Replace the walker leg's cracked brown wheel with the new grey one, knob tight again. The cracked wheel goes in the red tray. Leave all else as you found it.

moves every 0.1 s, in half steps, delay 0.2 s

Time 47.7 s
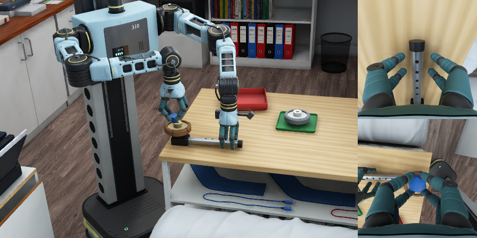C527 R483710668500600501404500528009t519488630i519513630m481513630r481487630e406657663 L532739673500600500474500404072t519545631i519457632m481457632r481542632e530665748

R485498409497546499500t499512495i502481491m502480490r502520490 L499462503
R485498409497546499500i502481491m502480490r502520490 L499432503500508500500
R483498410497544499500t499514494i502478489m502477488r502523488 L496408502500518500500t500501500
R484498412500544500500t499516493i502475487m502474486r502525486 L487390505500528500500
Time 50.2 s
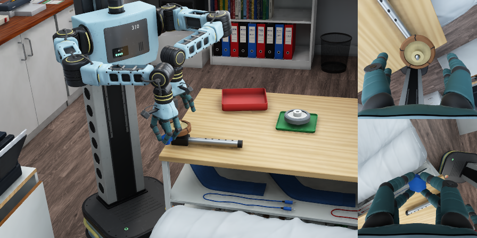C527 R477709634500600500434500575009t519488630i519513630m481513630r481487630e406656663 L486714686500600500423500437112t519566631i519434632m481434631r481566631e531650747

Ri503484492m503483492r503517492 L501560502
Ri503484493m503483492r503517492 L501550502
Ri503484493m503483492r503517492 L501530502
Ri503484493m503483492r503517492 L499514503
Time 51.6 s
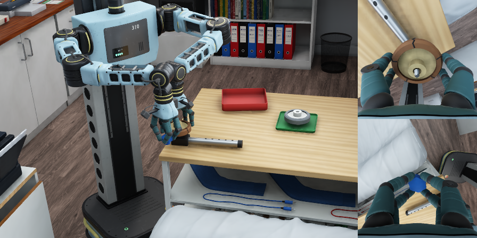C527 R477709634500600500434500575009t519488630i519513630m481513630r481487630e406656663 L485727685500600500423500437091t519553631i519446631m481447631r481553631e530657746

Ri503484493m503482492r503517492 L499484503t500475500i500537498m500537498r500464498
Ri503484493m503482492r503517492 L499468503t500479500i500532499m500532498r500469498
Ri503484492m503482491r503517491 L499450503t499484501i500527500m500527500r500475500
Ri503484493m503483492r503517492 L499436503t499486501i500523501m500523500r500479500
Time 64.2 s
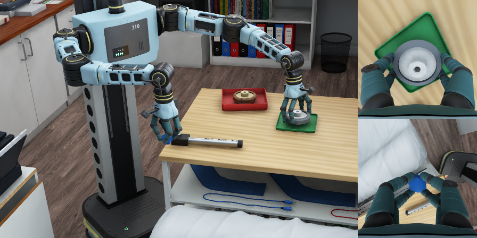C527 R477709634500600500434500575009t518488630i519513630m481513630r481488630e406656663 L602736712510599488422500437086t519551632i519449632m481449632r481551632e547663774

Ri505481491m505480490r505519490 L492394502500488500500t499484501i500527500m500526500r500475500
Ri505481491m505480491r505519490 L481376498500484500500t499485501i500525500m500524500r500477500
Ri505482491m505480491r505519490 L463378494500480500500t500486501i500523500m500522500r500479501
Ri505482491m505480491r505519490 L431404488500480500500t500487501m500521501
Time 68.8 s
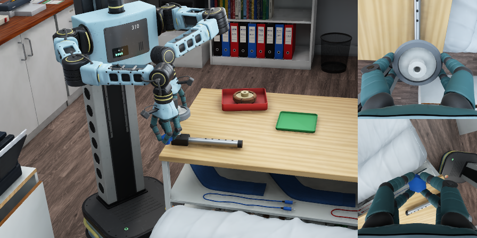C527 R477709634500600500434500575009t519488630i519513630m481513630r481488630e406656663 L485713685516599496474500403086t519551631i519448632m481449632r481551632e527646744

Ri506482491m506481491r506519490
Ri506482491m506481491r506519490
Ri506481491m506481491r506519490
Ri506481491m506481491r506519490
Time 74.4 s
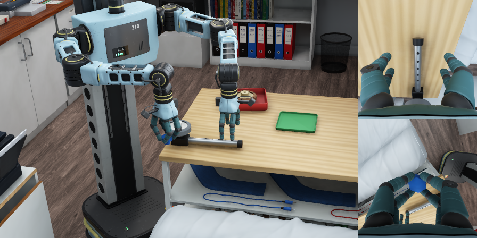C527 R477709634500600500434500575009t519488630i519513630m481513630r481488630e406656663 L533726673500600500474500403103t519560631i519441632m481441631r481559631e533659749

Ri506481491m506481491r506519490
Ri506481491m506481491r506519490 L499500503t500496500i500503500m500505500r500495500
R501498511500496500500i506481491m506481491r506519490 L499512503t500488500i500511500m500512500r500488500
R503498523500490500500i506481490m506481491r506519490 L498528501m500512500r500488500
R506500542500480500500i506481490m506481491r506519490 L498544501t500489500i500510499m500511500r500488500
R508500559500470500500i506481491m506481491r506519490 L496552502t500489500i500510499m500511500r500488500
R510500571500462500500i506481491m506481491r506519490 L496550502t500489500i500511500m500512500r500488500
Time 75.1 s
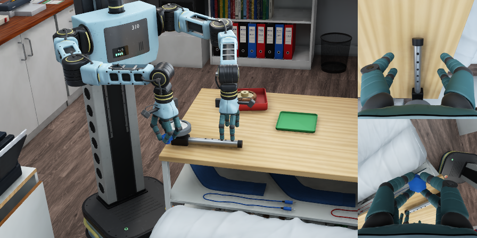C527 R478709636500600500432500573009t519488630i519513630m481513630r481488630e405656663 L533729673500600500474500403084t519549631i519450632m481451631r481549631e532661749

R509498579500458500500i506481491m506481491r506519490 L499542503500500500500t500489500i500512500m500512500r500488500
R510498580500458500500t498513494i506480489m506479490r506521489 L499528503t500488500i500512500m500512500r500488500
R511500582502458499500t498515493i506477487m506477488r506523487 Lt500488500i500512500m500512500r500488500
R511500582503456501500t498517492i506474485m506474486r506526485 Lt500488500i500512500m500512500r500488500
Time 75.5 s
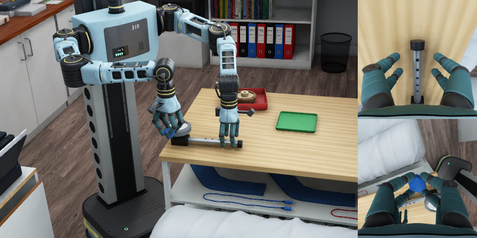C527 R480710648500600499417500556009t519488630i519513630m481513630r481488630e404657662 L533738673500600500474500403059t519537631i519462631m481463631r481536631e530665748

R511500582503456501500t499515493i506477488m506476488r506523487 Lt500488500i500512500m500512500r500488500
R511498582500456500500t499514494i506478489m506478489r506522488 Lt500488500i500512500m500513500r500488500
R513498581500458500500t499511495i506482491m506481491r506519490 Lt500494500i500511500m500506500r500495500
R513498581500458500500i506481491m506481491r506519490e524496508 Lt500496500i500506500m500506500r500495500
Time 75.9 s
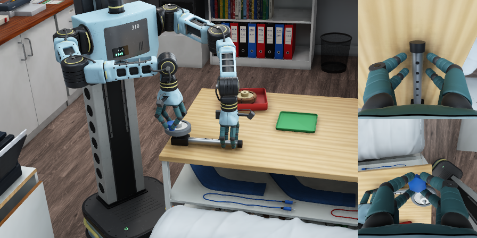C527 R482710662500600500405500533008t518488630i519512630m481513630r481488629e405658663 L533739673500600500474500404031t519522631i519475631m481477631r481523631e530665748

R511500582503456501500i506481491m506481491r506519490 Lt500498499i500501499m500503499r500498499
R511500578502458499500i506481491m506481491r506519490 Lt500490496i500512495m500514495r500486495
R510502571502462499500i506481490m506481491r506519490 Lt500483493i500523490m500524489r500476490
R505506554500472500500i506481490m506481491r506519490 Lt500482492i500526488m500527487r500474488
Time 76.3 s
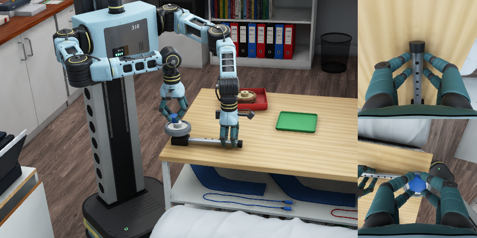C527 R484710676500600499400500507008t519488630i519513630m481513630r481488629e409657664 L533739673500600500474500404022t519518632i519480631m481481632r481519631e530665748

R503512537500482500500i506481490m506481491r506519490 Li500525489
R500512518500490500500i506481490m506481491r506519490 Lt500484493i500524489m500525488r500476489
Ri506481490m506481491r506519490 Lr500477489
Ri506481491m506481491r506519490
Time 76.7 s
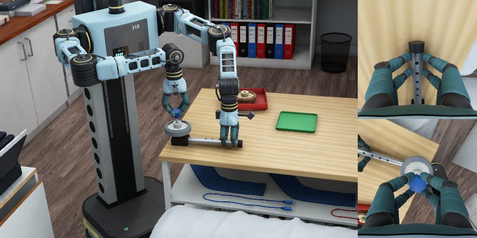C527 R486711685500600499400500491008t519488630i519513630m481513630r481488629e412658665 L533739673500600500474500403018t519516630i519481631m481482631r481517631e530665748

Ri506481491m506481491r506519490
Ri506481490m506481491r506519490
Ri506481490m506481491r506519490
R498502501500496500500i506481490m506481491r506519490
R499506498500492500500i506481490m506481491r506519490
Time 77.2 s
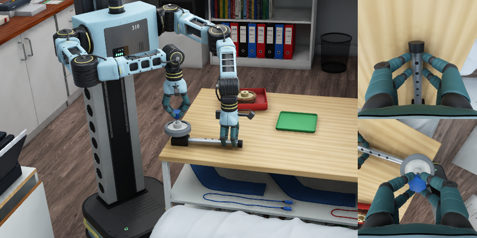C527 R486712685500600500401500490008t519488630i519513630m481513630r481488629e412658665 L533739673500600500474500403018t519516630i519481631m481482631r481517631e530665748

R498510496500492500500i506481490m506481491r506519490
R497510499i506481490m506481491r506519490
R496510502i506481491m506481491r506519490
R496510502i506481491m506481491r506519490
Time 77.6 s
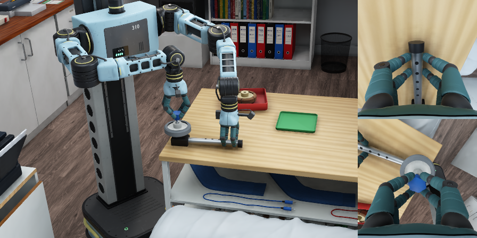C527 R486713685500600500401500486008t519488630i519513630m481513630r481488629e412659665 L533739673500600500474500403018t519516630i519481631m481482631r481517631e530665748

R498508501i506481490m506481491r506519490
R498506501t498513495i506480490m506479490r506520490
Rt498512495i506481490m506481491r506519490
R499500503i506480489m506479490r506520489
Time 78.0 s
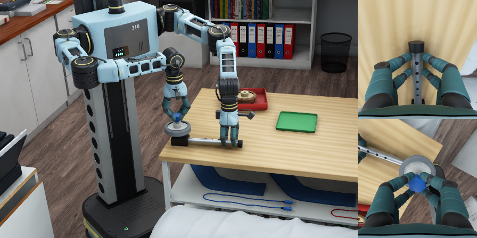C527 R486715685500600500401500486008t519488630i519513630m481513630r481488629e411660665 L533739673500600500474500403018t519516630i519481631m481482631r481517631e530665748

Ri506481490m506481491r506519490
Ri506481491m506481491r506519490
Ri506480490m506479490r506520490
R496500502500502500500t499516493i506476487m506475487r506525486
R496500502500520500500t499518491i506473484m506472484r505527484
R498500501500544500500i506473485m506472485r505527484
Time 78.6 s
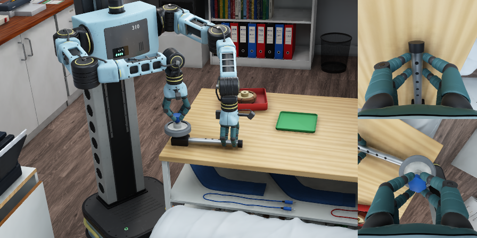C527 R486715685500600500401500486008t518488630i519513630m481513630r481488629e412660665 L533739673500600500474500403018t519516630i519481631m481482631r481517631e530665748

R498502501500578500500i506473485m506473485r505527484
R498502501500606500500t498515493i506476487m506475487r506525486
R498500501500624500500t498516493i506475486m506474486r506526485
R498500501500632500500t498517492i506474485m506473485r506527484
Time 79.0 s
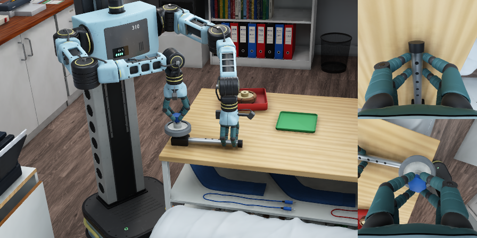C527 R486715685500600500401500516008t519489630i519512630m481512630r481488629e412661665 L533739673500600500474500403018t519516630i519481631m481482631r481517631e530665748

R498502501500634500500i506474485m506473485r506527484
R498502501500634500500i506474485m506473485r506527484
R498500501500634500500i506474485m506473485r506527484
R496500502500636500500i506474485m506473485r506527484
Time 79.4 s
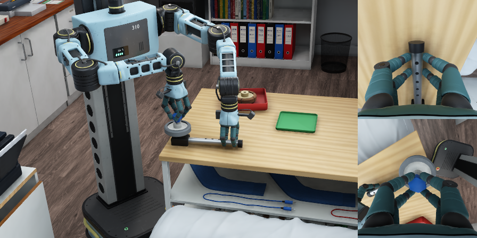C527 R486715685500600500441500581008t518488630i519512630m481513630r481488629e412663665 L533739673500600500474500403018t519516630i519481631m481482631r481517631e530665748

R498502501500636500500i506474485m506473485r506527484
R498502501500634500500i506474485m506473485r506527484
R498502501500634500500i506474485m506473485r506527484
R498502501500634500500i506474485m506473485r506527484
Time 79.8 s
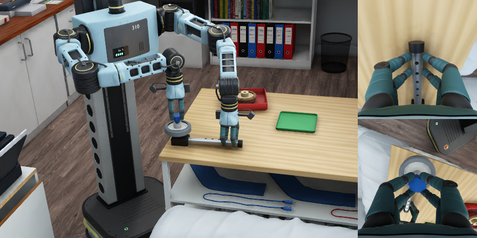C527 R486715685500600500518500598008t518488630i519512629m481513630r481488629e412665666 L533739673500600500474500403018t519516630i519481631m481482631r481517631e530665748

R498500501500634500500i506474485m506473485r506527484
R498500501500634500500i506474485m506473485r506527484
R498502501500634500500i506474485m506473485r506527484 Lt499485494r500476488
R498502501500634500500i506474485m506473485r506527484
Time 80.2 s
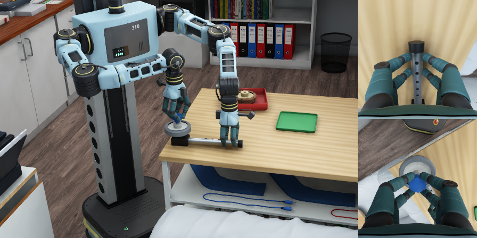C527 R486715685500600500577500564008t518488630i519512629m481513630r481488629e412667666 L533739673500600500474500403018t519516630i519481631m481482631r481517631e530665748

R498502501500634500500i506474485m506473485r506527484
R498500501500634500500i506474485m506473485r506527484
R498502501498636501500i506474485m506473485r506527484
R497502499498636501500i506474485m506473485r506527484
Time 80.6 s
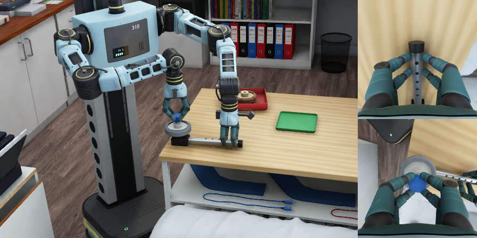C527 R486715685500600500598500479008t518488630i519512629m481513630r481488629e412671667 L533739673500600500474500403018t518516630i519481631m481482631r481517631e530665748

R498502501500634500500i506474485m506473485r506527484
R498502501499634498500i506474485m506473485r506527484
R498502501499634498500i506474485m506473485r506527484
R497500499500634500500i506474485m506473485r506527484
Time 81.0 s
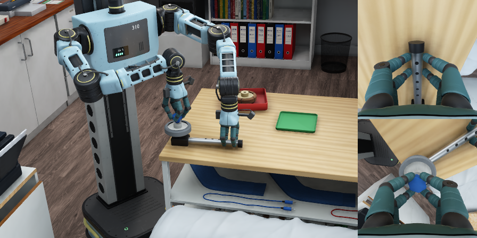C527 R486715685500600500552500415008t518488630i519512629m481512630r481488629e412675668 L533739673500600500474500403018t518516630i519481631m481482631r481517631e530665748

R497502499500634500500i506474485m506473485r506527484
R497502499500634500500i506474485m506473485r506527484
R498502501498634501500i506474485m506473485r506527484
R498502501498630501500i506474485m506473485r506527484
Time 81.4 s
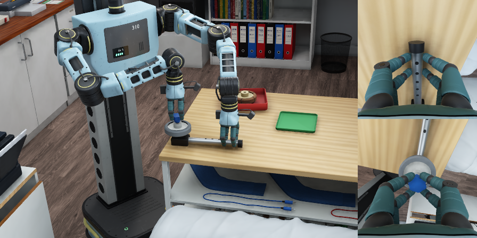C527 R486715685500600500485500401008t518488630i519512629m481513630r481488629e413678669 L533739673500600500474500403018t518516630i519481631m481482631r481517631e530665748

R498502501498594501500i506474485m506473485r506527484
R498500501500552500500i506474485m506473485r506527484
Ri506474485m506473485r506527484
Ri506474485m506473485r506527484
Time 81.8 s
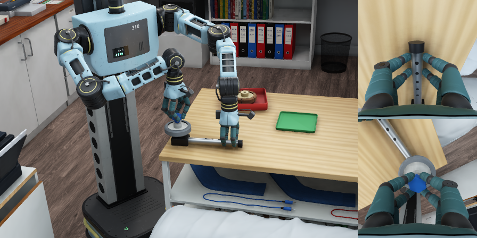C527 R486715685500600500419500441008t518488630i519512629m481513630r481488629e414682672 L533739673500600500474500403018t518516630i519481631m481482631r481517631e530665748

Ri506474485m506472484r506527484
Rt499514494i502478489m503477489r502522488
Rt500505498i502491496m502491496r502509496
R497498499500492500500t500499500i500501500m500501500r500499500
R498498501500456500500t500497500i500503500m500503500r500497500e494470485
R498500501500414500500t499495500i500504500m500505500r500496500e491446473
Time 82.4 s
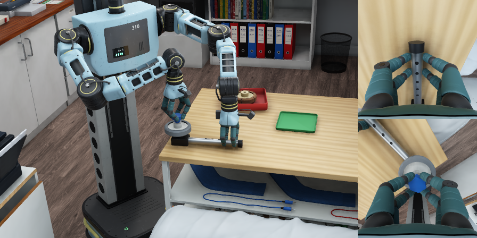C527 R486715685500600500417500444008t519488630i519513630m481513630r481488629e414683672 L533739673500600500474500403018t518516630i519481631m481482631r481517631e530665748

R497500499500380500500t499486500i500513500m500514500r500487500
R497498499500366500500t499484501i500516501m500516501r500484501
R498498501502364499500t500488501i500512501m500512500r500486501e497474490
R496498502502364499500t500496501i500505501m500504501r500495501
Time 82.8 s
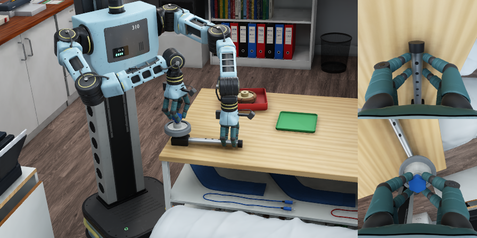C527 R486716685500600500446499416020t518482630i519518630m481518630r481482630e413676669 L533739673500600500474500403018t518516630i519481631m481482631r481517631e530665748

R496498502502364499500t500501500i500500501
R496498502500364500500i500499500r500502500
R498498501500364500500m500499500
R498500501500364500500r500501500
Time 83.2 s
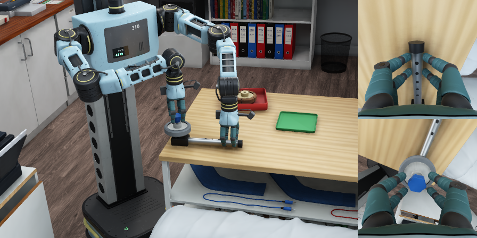C527 R486715685500600500534500406041t518472631i519528631m481529631r481471631e412672667 L533739673500600500474500403018t518516630i519481631m481482631r481517631e530665748

R498500501500364500500e500482496
R499498503500362500500
R499498503500362500500
R498498501500364500500
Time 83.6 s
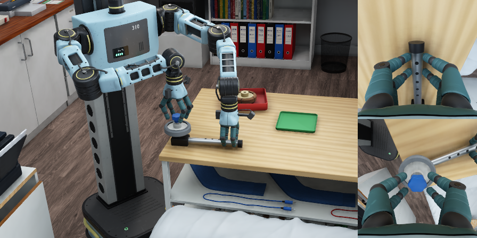C527 R486716685500600500592500461039t518472631i519528631m481528631r481472631e412669666 L533739673500600500474500403018t518516630i519481631m481482631r481517631e530665748

R498500501500364500500
R498500501500364500500
R498498501500364500500e501484497
R498498501500364500500
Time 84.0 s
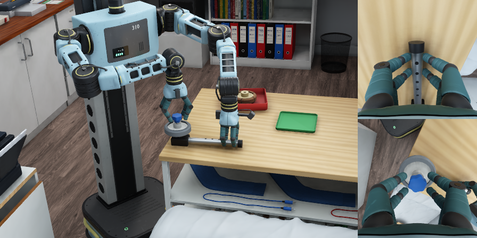C527 R486715685500600500595500531039t518472631i519528631m481528631r481472631e412668666 L533739673500600500474500403018t518516630i519481631m481482631r481517631e530665748

R498498501500364500500 Lt500486495i499525489m499526488
R499498503500364500500
R499498503500364500500
R497498504500362500500
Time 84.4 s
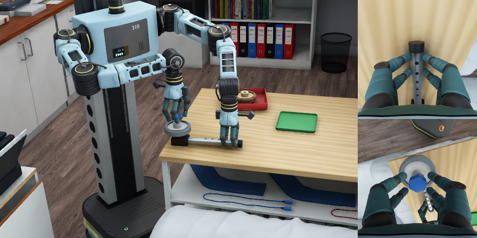C527 R486715684500600500542500591039t518472631i519528631m481528631r481472631e411666666 L533739673500600500474500403018t518516631i519482631m481482631r481517631e530665748

R496500502498362501500e502488499 Li499523489m499525488r499476489
R496500502498364501500 Lm499525488r499477489
R498500501500364500500 Li499523490m499524489
R499498503500364500500 Li499523490m499524489
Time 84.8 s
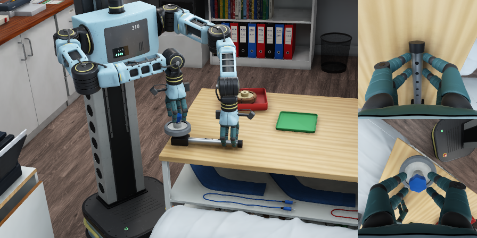C527 R486715685500600500462500593039t518472631i519528631m481528631r481472631e411664666 L533739673500600500474500403018t519516631i519482631m481482631r481517631e530665748

R498498501500364500500 Lm499524489
R498498501500368500500e502488499
R498498501500404500500
R498498501500448500500
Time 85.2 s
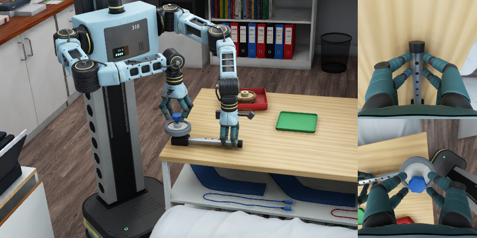C527 R486715685500600500404500526039t518472631i519528631m481528631r481472631e412663665 L533739673500600500474500403018t519516631i519482631m481482631r481517631e530665748

hold
hold
hold
R498498505t500504500i500496500m500495500r500504500
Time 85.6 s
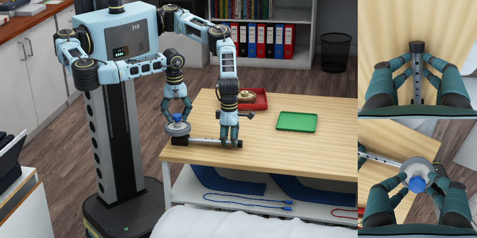C527 R486715684500600500400500494039t518472631i519528631m481528631r481472631e412662665 L533739673500600500474500403018t519516631i519482631m481482631r481517631e530665748

R497498508500502500500t500511500i500488500m500488500r500512500
R497498508500504500500t500511500m500488500
Rt500511500i500488500m500488500r500512500
R499500503t500503500i500495499m500494499r500505499
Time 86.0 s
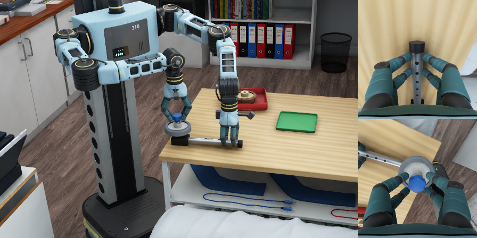C527 R486715685500600500400500495027t518479631i519522631m481522631r481478631e412662665 L533739673500600500474500404018t519516631i519482631m481482631r481517631e530665748

R499502503500510500500t500507497i500488495m500487494r500512495
R498502501500548500500t500512494i500481490m500481490r500519490
R496502502499592498500t500513494i500481491
R498500501499622498500t500514495i500480492m500482492r500518492
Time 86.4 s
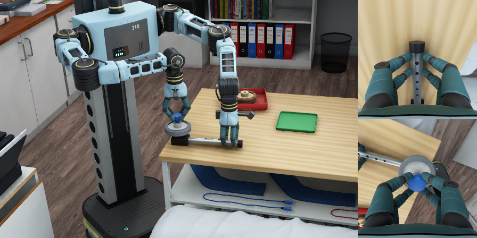C527 R486716686499600500400499504013t518485630i519514630m481513630r481486630e412662665 L533739673500600500474500404018t519516631i519482631m481482631r481517631e530665748

R498498501500634500500t500515494i500478490m500480490r500520491 Lt500486495i499522490m499524489r499478490
R498498501500636500500t500517493i500475488m500477489r500523489e501508502
R496500502500638500500t500519491i500473485m500475486r500526486
R496500502500638500500
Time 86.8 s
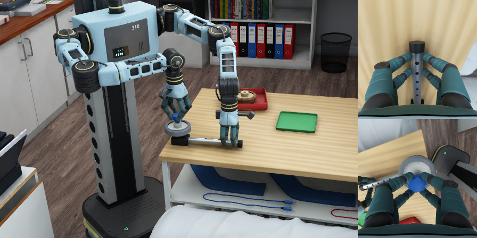C527 R486716685500600500430500571011t519486630i519513630m481511629r481488629e412664666 L533739673500600500474500404018t519516631i519482631m481482631r481517631e530665748

R496500502500638500500e501508502
R498500501500636500500
R498500501500636500500
R496500500500638500500
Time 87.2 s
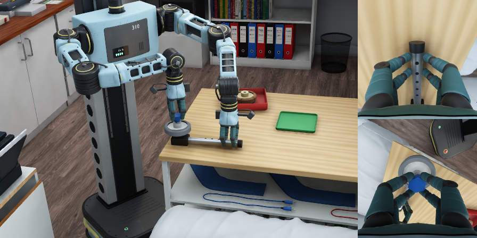C527 R486716686500600500505500600010t519486629i519513630m481511629r481488629e412665666 L533739673500600500474500404018t519516631i519482631m481482631r481517631e530665748

R496500502500638500500e498510501
R496500502500638500500
R496500502500636500500
R496500502500636500500
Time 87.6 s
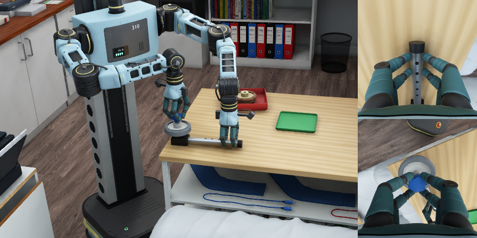C527 R486716685500600500576500564010t519486629i519513630m481511629r481488629e412667666 L533739673500600500474500404018t519516631i519482631m481482631r481517631e530665748

R496500502500636500500e501508502
R497500504500638500500 Li499522491m499524489r499478490
R497500504500638500500
R497500504500638500500
